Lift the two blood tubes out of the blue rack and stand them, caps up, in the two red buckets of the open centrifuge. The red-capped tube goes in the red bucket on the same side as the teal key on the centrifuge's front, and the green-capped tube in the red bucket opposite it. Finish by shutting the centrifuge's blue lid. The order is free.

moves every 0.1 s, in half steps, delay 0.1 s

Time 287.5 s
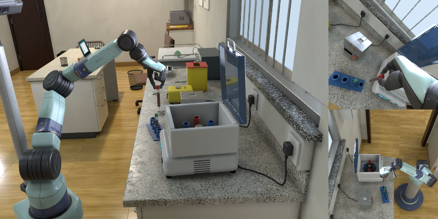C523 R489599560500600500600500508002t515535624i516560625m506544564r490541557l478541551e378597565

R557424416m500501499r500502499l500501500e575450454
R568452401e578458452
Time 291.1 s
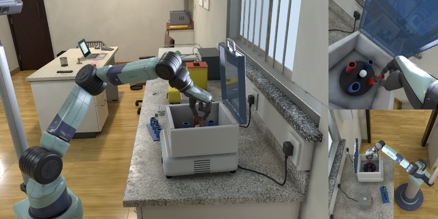C523 R529615501500600501600499508002t515535624i516560625m506545563r490543556l478542551e422586542

R500506500
hold
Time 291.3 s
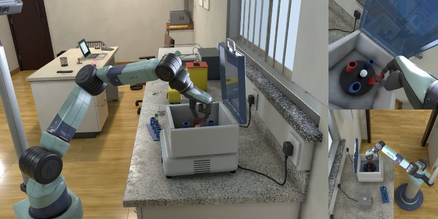C523 R529616501500600501600500508002t515535624i516560625m506545563r490543556l478542551e422586543

hold
Rt502506498i501494498
Rt500501500i500499500
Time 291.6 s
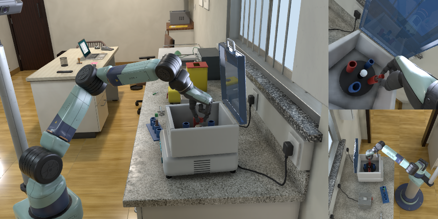C523 R529616501500600501600500508002t515535624i516560625m506545563r490543556l478542551e422586543

Rt500498500i500502500
Rt500497500i500503500
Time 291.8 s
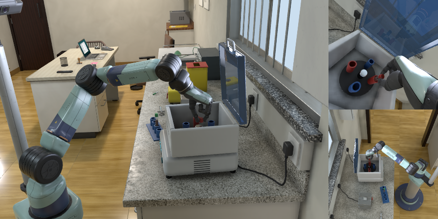C523 R529616501500600501600500508003t515535625i516561625m506545563r490543556l478542551e422586543

hold
Rt500499500
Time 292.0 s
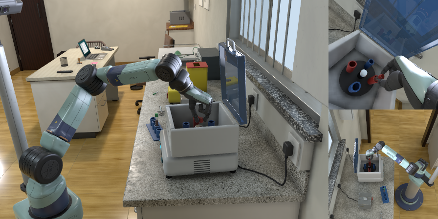C523 R529616501500600501600500508006t515533625i516562625m506545563r490543556l478542551e422586543

Rt500498500i500499500m500500502r500498503l500500502
Ri499499500m500498507r500498506l501498505
